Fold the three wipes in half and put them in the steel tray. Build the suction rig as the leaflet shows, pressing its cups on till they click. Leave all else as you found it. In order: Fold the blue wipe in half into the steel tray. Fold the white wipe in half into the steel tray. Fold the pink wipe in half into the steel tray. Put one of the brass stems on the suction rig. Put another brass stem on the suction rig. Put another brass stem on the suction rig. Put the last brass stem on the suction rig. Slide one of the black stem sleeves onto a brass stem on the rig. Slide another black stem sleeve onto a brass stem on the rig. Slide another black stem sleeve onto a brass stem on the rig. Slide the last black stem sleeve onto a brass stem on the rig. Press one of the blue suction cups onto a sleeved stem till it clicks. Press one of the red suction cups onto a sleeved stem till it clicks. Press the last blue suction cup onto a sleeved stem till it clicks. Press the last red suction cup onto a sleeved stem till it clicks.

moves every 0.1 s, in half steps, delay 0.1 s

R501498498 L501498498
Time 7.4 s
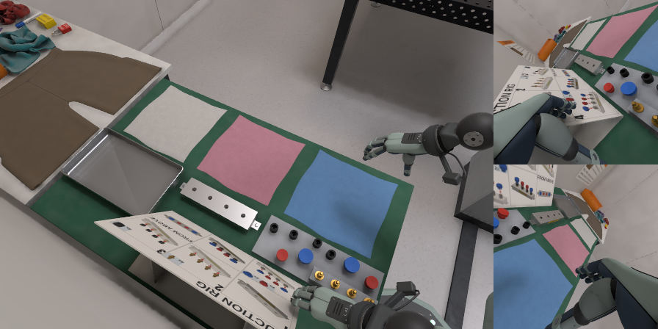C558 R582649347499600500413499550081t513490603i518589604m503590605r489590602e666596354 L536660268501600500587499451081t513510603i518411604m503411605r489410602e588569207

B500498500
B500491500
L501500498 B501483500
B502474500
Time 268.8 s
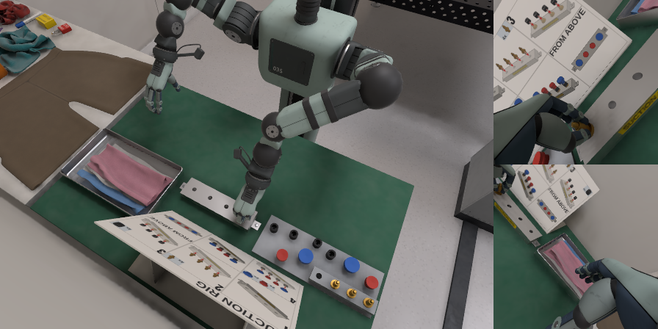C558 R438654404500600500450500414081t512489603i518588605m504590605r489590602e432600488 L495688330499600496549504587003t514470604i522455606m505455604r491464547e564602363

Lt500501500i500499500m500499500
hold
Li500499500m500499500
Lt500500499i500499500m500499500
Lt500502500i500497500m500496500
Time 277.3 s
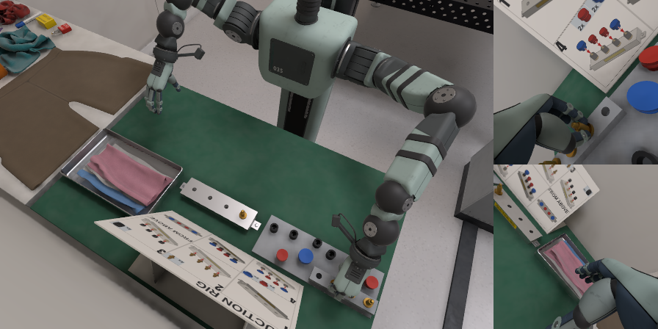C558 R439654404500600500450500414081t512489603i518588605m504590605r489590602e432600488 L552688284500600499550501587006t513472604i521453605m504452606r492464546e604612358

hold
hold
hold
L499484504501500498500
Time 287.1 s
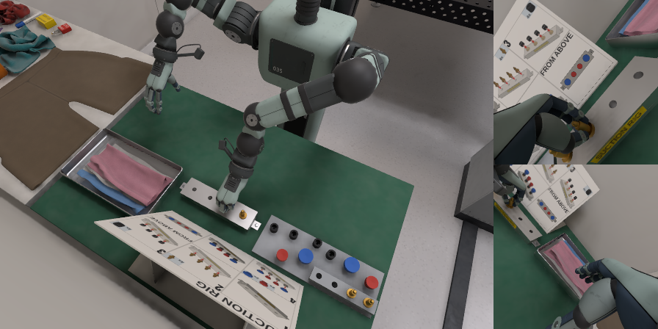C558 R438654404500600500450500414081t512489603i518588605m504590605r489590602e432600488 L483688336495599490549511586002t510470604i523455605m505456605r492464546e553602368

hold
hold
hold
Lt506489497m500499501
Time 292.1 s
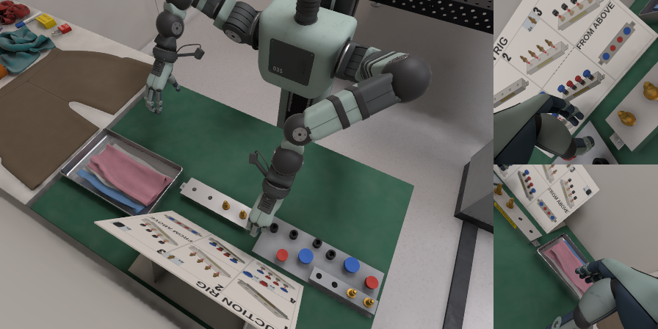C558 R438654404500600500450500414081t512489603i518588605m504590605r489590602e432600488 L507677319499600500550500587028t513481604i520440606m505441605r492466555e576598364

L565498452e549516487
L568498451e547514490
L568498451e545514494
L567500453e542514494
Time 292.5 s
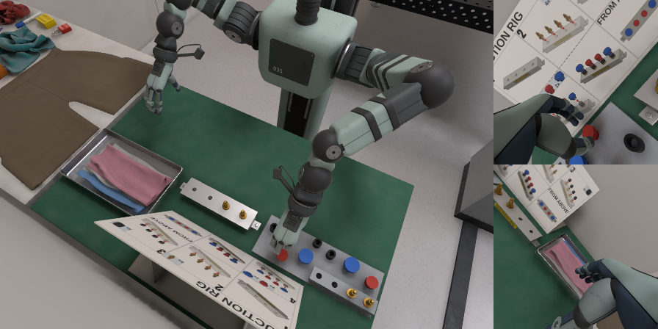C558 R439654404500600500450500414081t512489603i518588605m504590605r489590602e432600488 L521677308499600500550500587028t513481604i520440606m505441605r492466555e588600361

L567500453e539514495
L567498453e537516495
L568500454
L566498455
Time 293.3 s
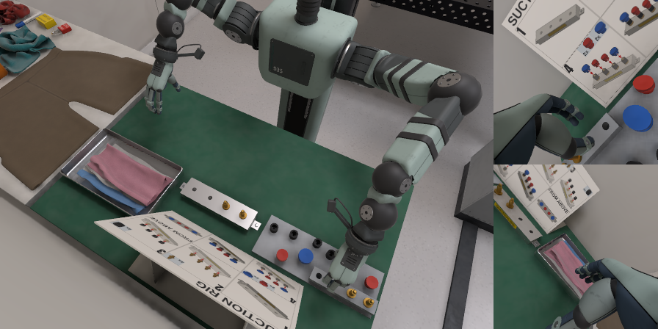C558 R439654404500600500450500414081t512489603i518588605m504590605r489590602e432600488 L549678288499600500550500587028t513481604i520440606m505441605r492466555e603606361

L563518458
L552528467
L532536480
L514536493
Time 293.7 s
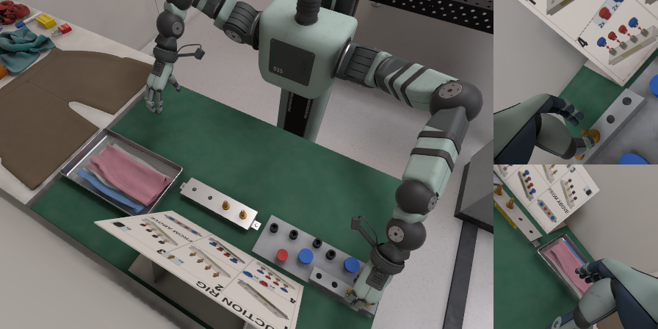C558 R439654404500600500450500414081t512489603i518588605m504590605r489590602e432600488 L561682280499600501550500587028t513481604i520440606m505441605r492466555e606610359

L503530499
L501520503
hold
L501500503
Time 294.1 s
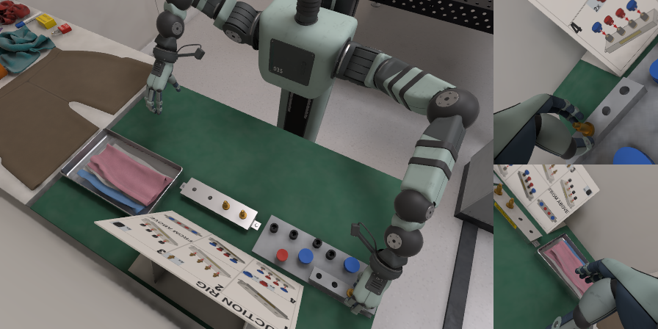C558 R439654404500600500450500414081t512489603i518588605m504590605r489590602e432600488 L562688279499600500550500587028t513481604i520440606m505441605r492466555e606614358

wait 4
L499498504
hold
hold
hold
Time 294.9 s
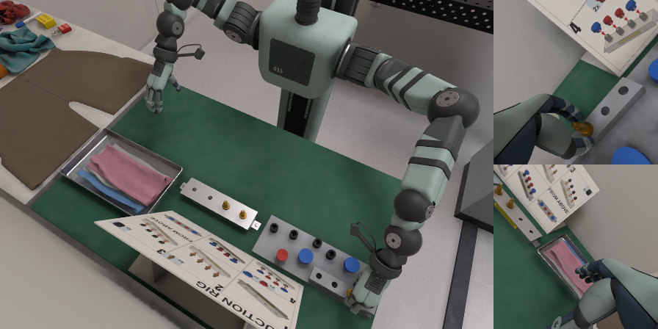C558 R439654404500600500450500414081t512489603i518588605m504590605r489590602e432600488 L561688279499600500550500587028t513481604i520440606m505441605r492466555e606614358

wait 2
Lt500498500i500503500m500502500
Lt500495500i500506500m500505500
hold
Lt500496500i500506500m500505500
Lt500496500i500506500m500505500
Lt500496500i500506500m500505500
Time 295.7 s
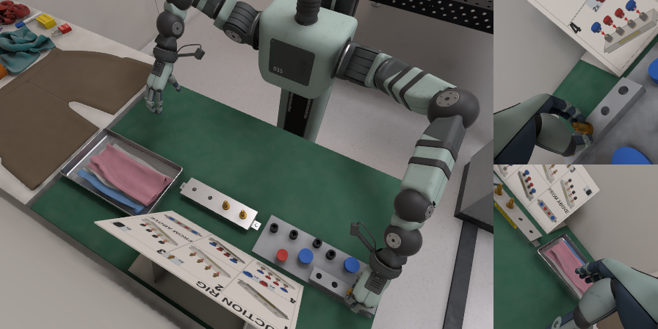C558 R439654404500600500450500414081t512489603i518588605m504590605r489590602e432600488 L561688279499600500550500587018t513476604i520446606m505446605r492466555e606614358

Lt500496500i500506500m500505500
Lt500496500i500506500m500505500
Lt500501500i500506500m500501500
Lt500493498i499504498m500503498r500500499
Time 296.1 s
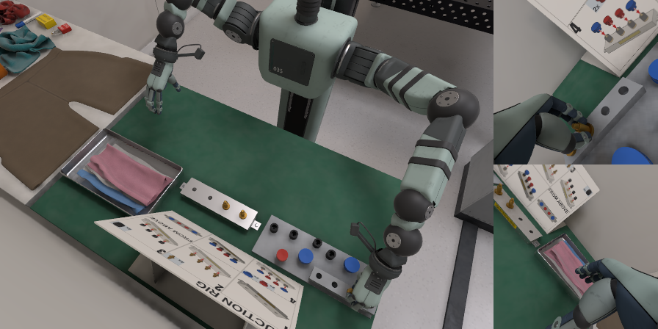C558 R439654404500600500450500414081t512489603i518588605m504590605r489590602e432600488 L561688279499600500550500587010t513473605i520452606m505450606r492466555e606614358

Lt501486495i498506496m500506496r500500498
L501500503t502483494i498507496m500507496
Lt502490497i499505498m500502499r500500497
Lt502490497i498508497m499503499
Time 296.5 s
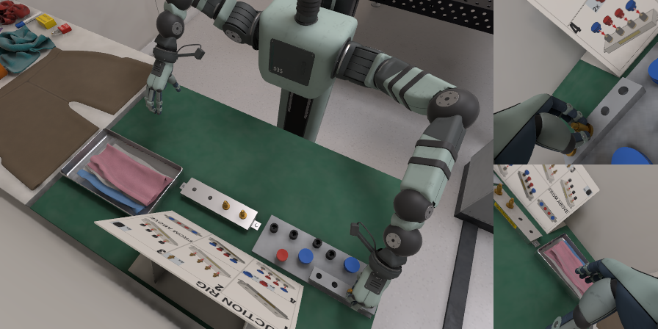C558 R439654404500600500450500414081t512489603i518588605m504590605r489590602e432600488 L561688279499600500550500587006t512471604i520452606m505453604r492466554e606614358

Lt502490497r500500498
Lt502488496i498509496m500505498r500500498
Lr500500498
Lt502489497m500503499r500500498
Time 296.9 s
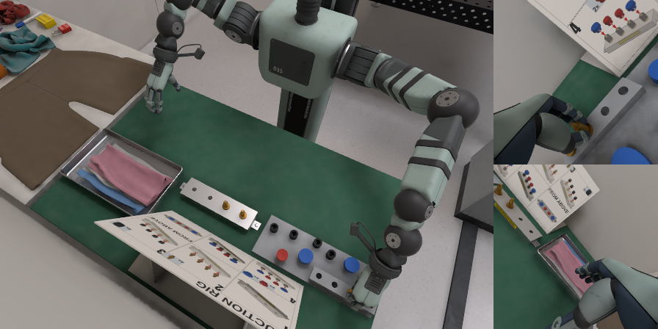C558 R439654404500600500450500414081t512489603i518588605m504590605r489590602e432600488 L561688279499600500550500587006t512471604i520452606m505453604r492466551e606614358

hold
Lt502488496r500499498
hold
hold
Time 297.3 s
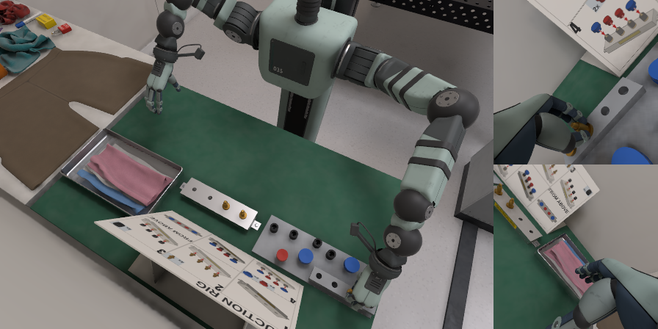C558 R439654404500600500450500414081t512489603i518588605m504590605r489590602e432600488 L561688279499600500550500587006t512471604i520452605m505453604r492466549e606614358

hold
Li498510496m500504498r500499499
hold
hold
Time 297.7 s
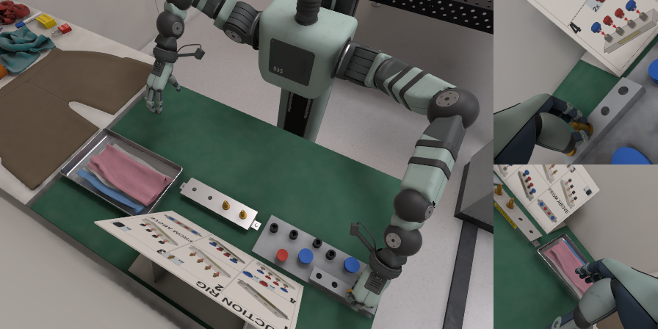C558 R439654404500600500450500414081t512489603i518588605m504590605r489590602e432600488 L561688279499600500550500587005t513470604i521452606m505453604r492465548e606614358

hold
hold
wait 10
Lt503489496i497511496m500503499r500499499
hold
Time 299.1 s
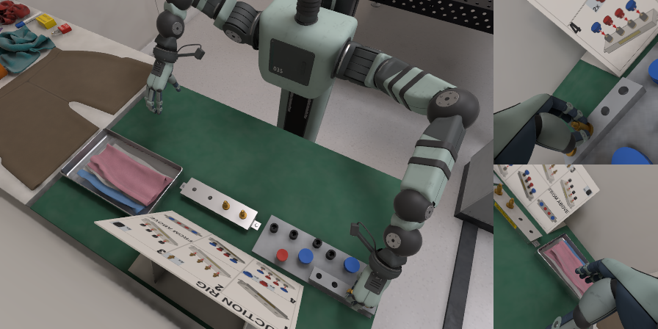C558 R439654404500600500450500414081t512489603i518588605m504590605r489590602e432600488 L561688279499600500550500587005t513470604i521452606m505454604r492464547e606614358

hold
hold
hold
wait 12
L501484503499500497500
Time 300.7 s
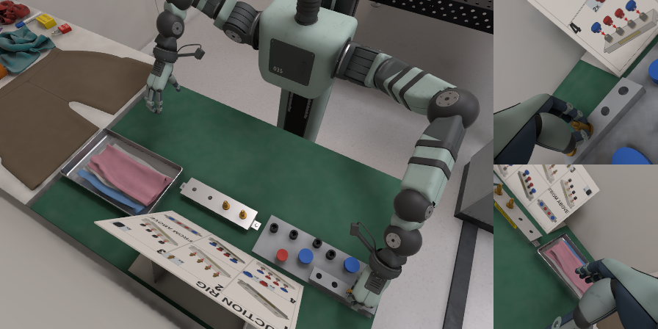C558 R439654404500600500450500414081t512489603i518588605m504590605r489590602e432600488 L561688279499600500550500587005t513471604i521452606m505454604r492463546e606614358

L498466503t502490497m500502499
L488448511
L477442521
L464454529e490478508
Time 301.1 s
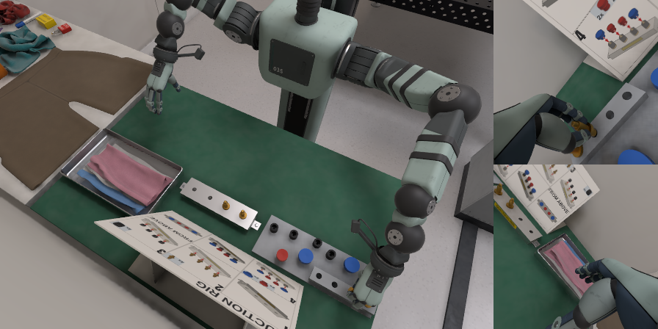C558 R439654404500600500450500414081t512489603i518588605m504590605r489590602e432600488 L561684279500600500550500587005t514471604i521452606m505454604r492463546e606610359

L454474534e488486504
L450484536
L446486539
L447488542
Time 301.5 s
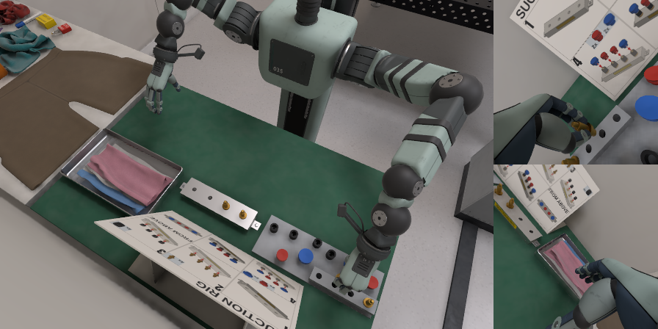C558 R439654404500600500450500414081t512489603i518588605m504590605r489590602e432600488 L551676286500600500550500587005t513471604i521452606m505454604r492463546e604606361

L444490542
L443490544
L441492543
L440492544
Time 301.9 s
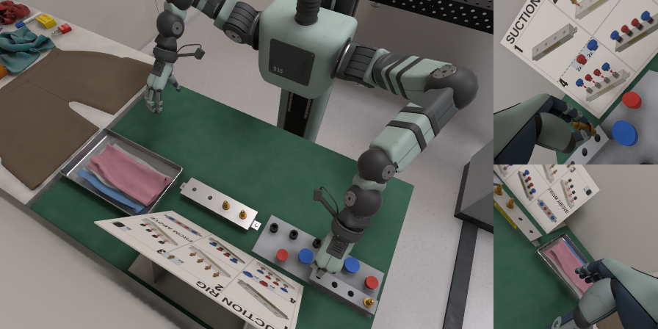C558 R439654404500600500450500414081t512489603i518588605m504590605r489590602e432600488 L539674295500600500550500587005t513471604i521452606m505454604r492463546e599602362

L439494546
L439494546
L436494547e455492499
L438494548e454494501
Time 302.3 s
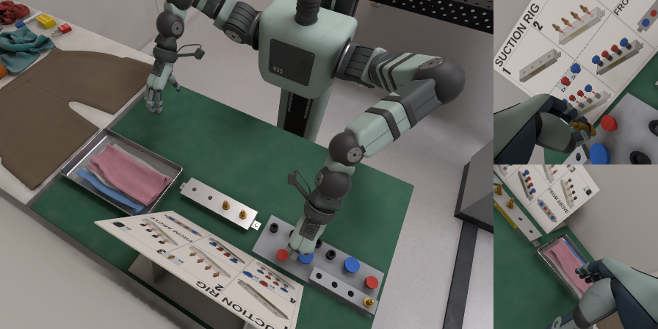C558 R439654404500600500450500414081t512489603i518588605m504590605r489590602e432600488 L525673304500600500550500587005t513471604i521452606m505454604r492463546e591598363

L438496548
L439498546
L438496548
L439496546
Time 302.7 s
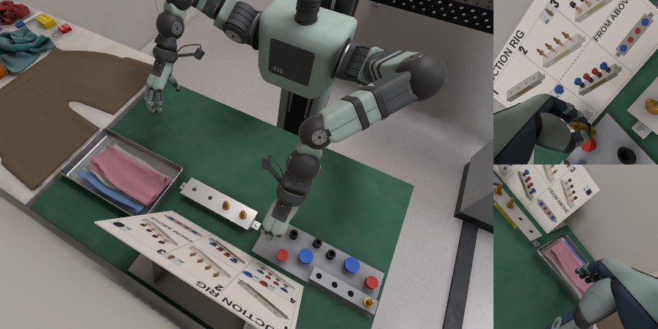C558 R439654404500600500450500414081t512489603i518588605m504590605r489590602e432600488 L511672314500600500550500587005t513471604i521452606m505454604r492463546e581596364

L439498546
L442500545
L442500545
L439498546
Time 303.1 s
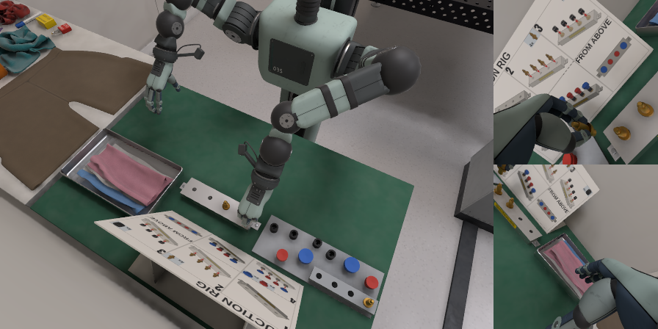C558 R438654404500600500450500414081t512489603i518588605m504590605r489590602e432600488 L498672324501600500550500587005t513471604i521452606m505454604r492463546e569595367

L439500546
L439500546e440512518
L442502545
L448506543
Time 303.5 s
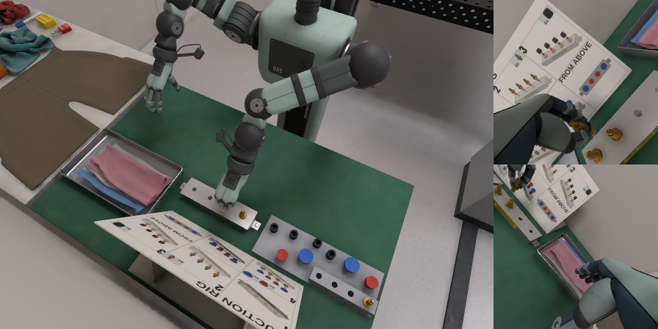C558 R438654404500600500450500414081t512489603i518588605m504590605r489590602e432600488 L483672333501600500550500587005t513471604i521452606m505454604r492463546e556596371

L456510538
L466522530
L476534522
L486538515
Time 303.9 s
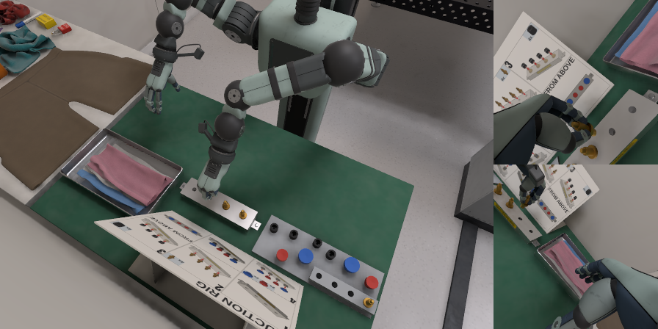C558 R438654404500600500450500414081t512489603i518588605m504590605r489590602e432600488 L473675341501600500550500587005t513471604i521452606m505454604r492463546e546599376

L492530509
L497514505
L502502501
hold
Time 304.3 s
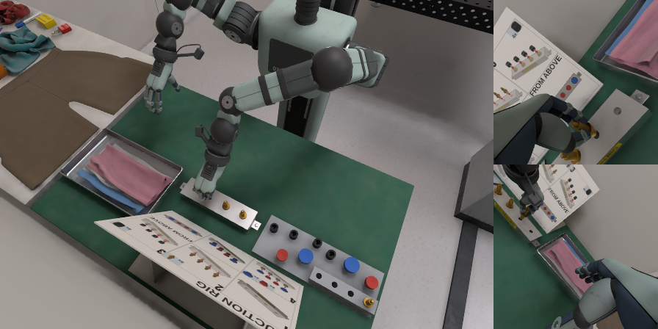C558 R438654404500600500450500414081t512489603i518588605m504590605r489590602e432600488 L470682343501600500550500587005t513471604i521452606m505454604r492463546e542602376

hold
Lt501490497i497512496
hold
hold
L504498501
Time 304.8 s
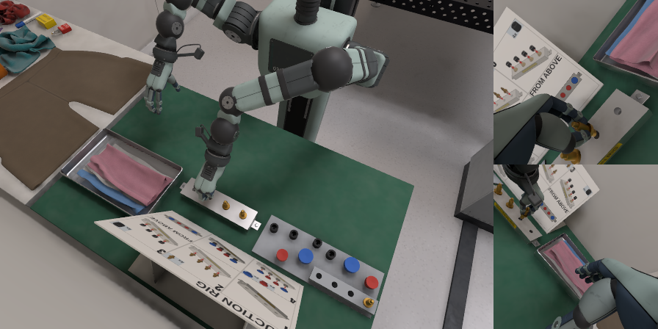C558 R438654404500600500450500414081t512489603i518588605m504590605r489590602e432600488 L470682343501600500550500587005t513471604i520453606m505454604r492463546e543602376

hold
hold
L503498499
hold
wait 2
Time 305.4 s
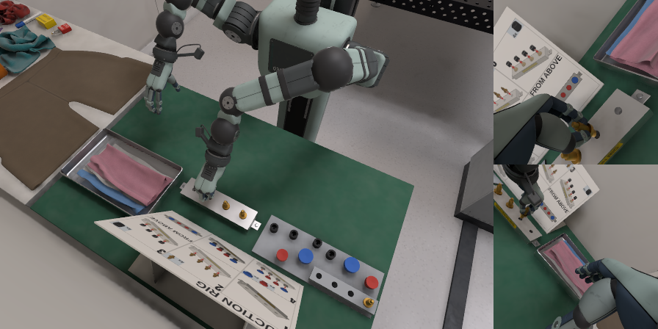C558 R438654404500600500450500414081t512489603i518588605m504590605r489590602e432600488 L470682343501600500550500587005t513471604i520453606m505454604r492463546e543602376

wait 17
Lt502489497i497510495m500501500
hold
hold
hold
hold
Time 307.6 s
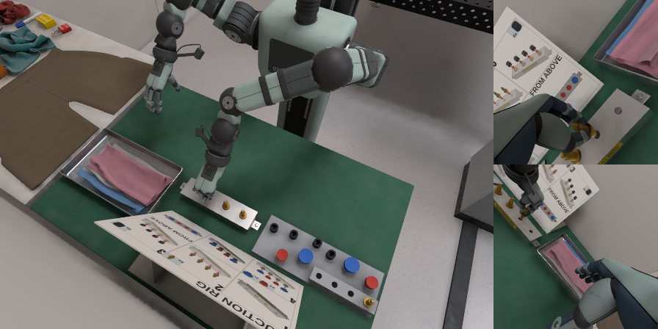C558 R438654404500600500450500414081t512489603i518588605m504590605r489590602e432600488 L470682343501600500550500587006t513471604i519453605m505454605r492463546e543602376

hold
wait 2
L504500501498500503500
L506502502498500506500
L508504503497500508500
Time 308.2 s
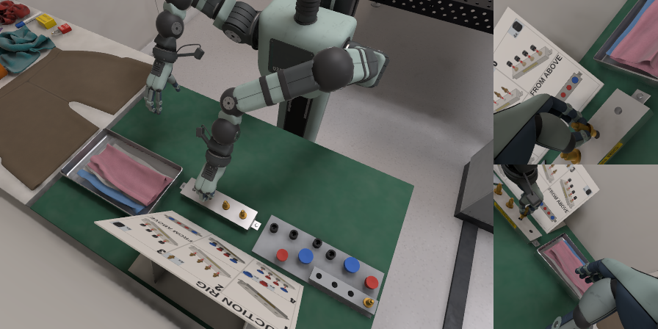C558 R438654404500600500450500414081t512489603i518588605m504590605r489590602e432600488 L470682343499600499550501587006t513471604i519453605m505454605r492463546e543602375

L508504503496500507500
L504506501497500505500
L503506499
L504508501
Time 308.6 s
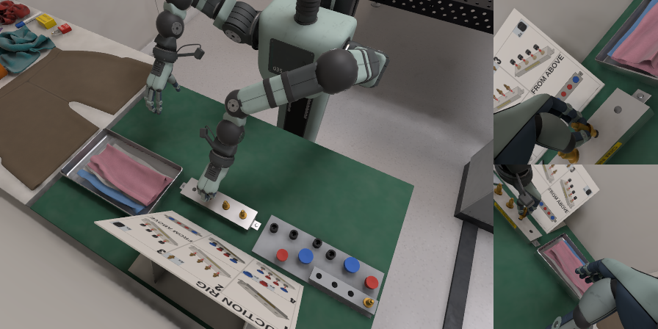C558 R438654404500600500450500414081t512489603i518588605m504590605r489590602e432600488 L471683343495600497550505587006t513471604i519453605m505454605r492463546e545602374

L503508502
L502508501
L502508501
L503506499
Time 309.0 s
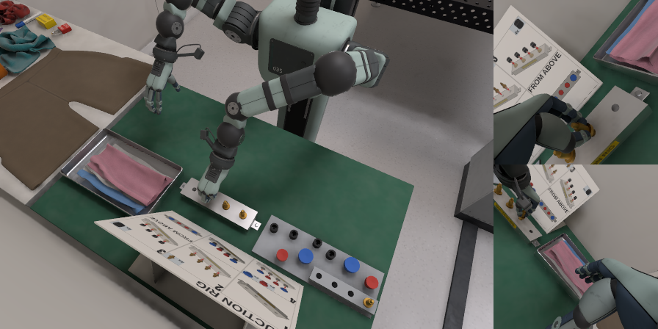C558 R438654404500600500450500414081t512489603i518588605m504590605r489590602e432600488 L471686343495600497550505587006t513471604i519453605m505454605r492463546e544603374

L504506501
L503506502
L502506501
L503506499
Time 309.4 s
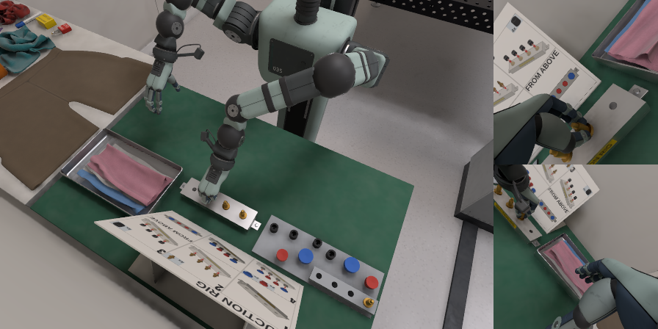C558 R438654404500600500450500414081t512489603i518588605m504590605r489590602e432600488 L471687344495600497550505587006t513471604i519453605m505454605r492463546e544604373

L503506499
hold
L504504501t502487496i499510496m500502499
Lt502486495i499511496m500503498
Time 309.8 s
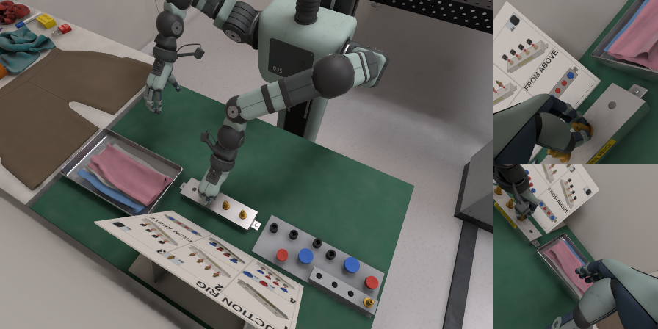C558 R438654404500600500450500414081t512489603i518588605m504590605r489590602e432600488 L471688343495600497550505587005t513471604i519453605m505454605r492463546e544604373

L503498499t502484494i498512495m500504498
hold
L502500501
hold
